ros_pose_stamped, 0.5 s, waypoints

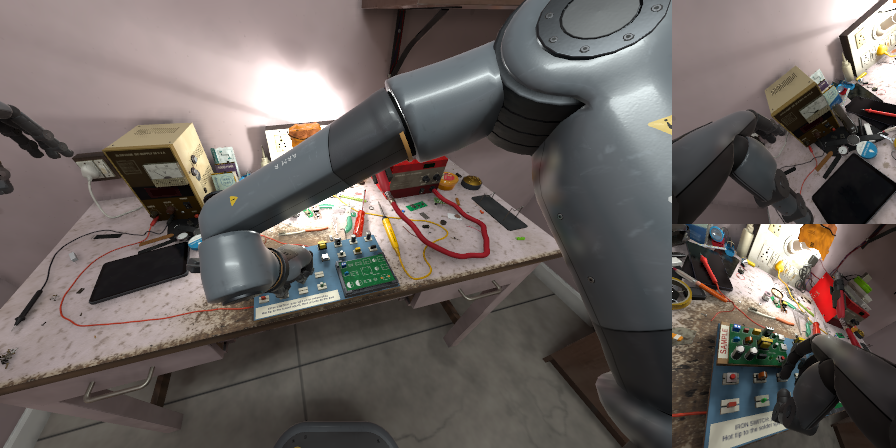R 395 95 49, 0 0 -100, 93 -37 0, 4, tips 17 32 108, 25 61 108, 6 44 74, -13 40 66. L 468 500 284, -1 0 -100, -98 -20 1, 96, tips 17 13 122, 29 -106 123, 6 -107 125, -18 -107 121. Base. Head 0 43. Camera 133 0 465, 73 0 -68, 0 -100 0
right_pose: {position: {x: 0.3954, y: 0.0946, z: 0.0495}, orientation: {x: 0.829, y: 0.560, z: 0.000, w: 0.002}}
right_gripper: {position: 0.0038}
right_thumb: {thumb_x: 0.0175, thumb_y: 0.0319, thumb_z: 0.1079}
right_index: {index_x: 0.0252, index_y: 0.0607, index_z: 0.1085}
right_middle: {middle_x: 0.0056, middle_y: 0.0436, middle_z: 0.0744}
right_ring: {ring_x: -0.0131, ring_y: 0.0399, ring_z: 0.0663}
left_pose: {position: {x: 0.4679, y: 0.4996, z: 0.2836}, orientation: {x: 0.776, y: -0.630, z: -0.001, w: 0.003}}
left_gripper: {position: 0.0960}
left_thumb: {thumb_x: 0.0169, thumb_y: 0.0127, thumb_z: 0.1219}
left_index: {index_x: 0.0291, index_y: -0.1060, index_z: 0.1235}
left_middle: {middle_x: 0.0056, middle_y: -0.1069, middle_z: 0.1246}
left_ring: {ring_x: -0.0180, ring_y: -0.1070, ring_z: 0.1210}
base: {forward: 0.0000, left: 0.0000, turn_left: 0.000}
head: {pan: -0.001, tilt: 0.751}

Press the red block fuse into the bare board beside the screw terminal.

right_pose: {position: {x: 0.3755, y: 0.1446, z: 0.0426}, orientation: {x: 0.683, y: 0.730, z: 0.000, w: 0.006}}
right_gripper: {position: 0.0039}
right_thumb: {thumb_x: 0.0176, thumb_y: 0.0320, thumb_z: 0.1079}
right_index: {index_x: 0.0249, index_y: 0.0603, index_z: 0.1084}
right_middle: {middle_x: 0.0056, middle_y: 0.0438, middle_z: 0.0741}
right_ring: {ring_x: -0.0131, ring_y: 0.0399, ring_z: 0.0664}
left_pose: {position: {x: 0.4680, y: 0.4996, z: 0.2835}, orientation: {x: 0.776, y: -0.631, z: -0.001, w: 0.003}}
base: {forward: 0.0001, left: 0.0000, turn_left: 0.000}
